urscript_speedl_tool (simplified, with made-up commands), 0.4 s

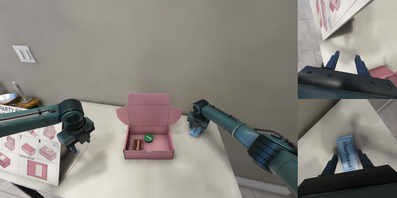R 293 559 523, 16 97 20, 78 0 -62, 61. L -284 437 319, -22 97 13, 54 1 84, 49. Base. Camera 1360, 0 55 84, 100 0 0

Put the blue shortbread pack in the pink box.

right: speedl(in_tool([-0.002, 0.000, 0.004, 0.00, 0.00, -0.02]), a=5)
right: rq_move(120)
left: speedl(in_tool([0.000, 0.000, 0.000, 0.00, 0.00, 0.00]), a=5)
left: rq_move(142)
set_base([0.000, 0.000, 0.000])
